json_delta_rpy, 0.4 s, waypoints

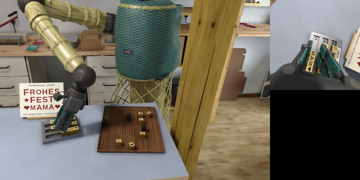R 774 17 905, 38 -30 -88, -63 -78 -1, 26. Base. Camera 1269 606 1460, -79 -40 -47, -48 88 4

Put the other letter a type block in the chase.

{"arm": {"position": {"x": -75.4, "y": 59.0, "z": 26.6}, "rotation": {"roll": 8.9, "pitch": 10.9, "yaw": -11.6}}, "base": {"forward": 0.1, "left": 0.0, "turn_left": 0.0}}
